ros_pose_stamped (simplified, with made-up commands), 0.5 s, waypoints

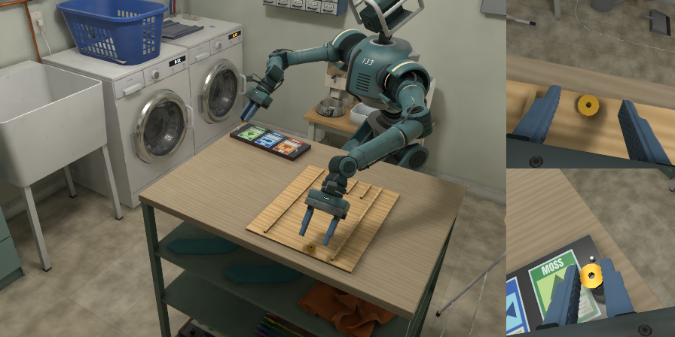R 576 -48 69, 66 22 -71, 33 -95 1, 22. L 594 679 52, 55 44 -71, 63 -78 0, 60. Base. Camera 1042 1543 875, -25 -81 -53, -95 30 1
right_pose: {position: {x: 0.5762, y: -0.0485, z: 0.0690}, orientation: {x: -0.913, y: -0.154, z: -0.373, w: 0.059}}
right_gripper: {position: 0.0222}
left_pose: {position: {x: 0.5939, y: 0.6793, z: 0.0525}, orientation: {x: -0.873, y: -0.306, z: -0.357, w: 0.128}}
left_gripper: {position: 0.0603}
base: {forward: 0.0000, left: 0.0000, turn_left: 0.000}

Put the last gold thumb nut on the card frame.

right_pose: {position: {x: 0.5761, y: -0.0484, z: 0.0691}, orientation: {x: -0.913, y: -0.154, z: -0.373, w: 0.059}}
right_gripper: {position: 0.0131}
left_pose: {position: {x: 0.6013, y: 0.6834, z: 0.0345}, orientation: {x: -0.873, y: -0.305, z: -0.358, w: 0.132}}
left_gripper: {position: 0.0333}
